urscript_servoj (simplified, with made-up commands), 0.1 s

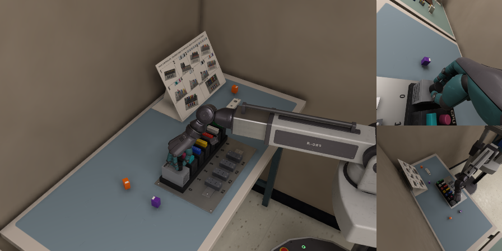R joints 5 88 97 29 -62 -55, 702 32 116, 2 -1 -100, 75 66 1, 18, tips 15 32 121, 23 64 123, 6 64 122, -8 29 64, -17 31 56. Torso joints 698. Base. Camera 448 968 1142, 18 -74 -65, -97 -24 1
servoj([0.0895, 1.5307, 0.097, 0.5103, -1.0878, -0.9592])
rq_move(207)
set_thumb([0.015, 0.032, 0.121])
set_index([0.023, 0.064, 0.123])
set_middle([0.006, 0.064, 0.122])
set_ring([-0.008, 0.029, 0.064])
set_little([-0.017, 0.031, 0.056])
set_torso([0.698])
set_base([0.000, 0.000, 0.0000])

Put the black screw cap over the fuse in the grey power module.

servoj([0.0907, 1.5294, 0.100, 0.5081, -1.0973, -0.9581])
rq_move(248)
set_thumb([0.015, 0.045, 0.116])
set_index([0.022, 0.056, 0.121])
set_middle([0.006, 0.057, 0.119])
set_ring([-0.008, 0.029, 0.063])
set_little([-0.016, 0.031, 0.057])
set_base([0.000, 0.000, -0.0001])
